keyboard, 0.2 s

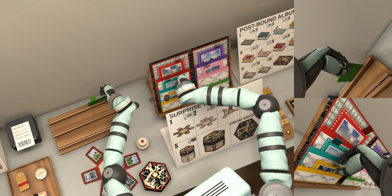R 137 1516 754, -2 100 8, 3 -8 100, 15, tips 11 18 105, 18 43 102, 4 49 105. L -190 1572 741, -43 90 12, 36 29 -89, 10, tips 13 -28 105, 20 -50 106, 6 -50 106. Base. Camera 1676, 0 91 42, 100 0 0

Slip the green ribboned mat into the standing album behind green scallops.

R> r3 L> a4 f8 w1 x10 thumb 0 -2 0 index 0 3 0 middle 0 3 0
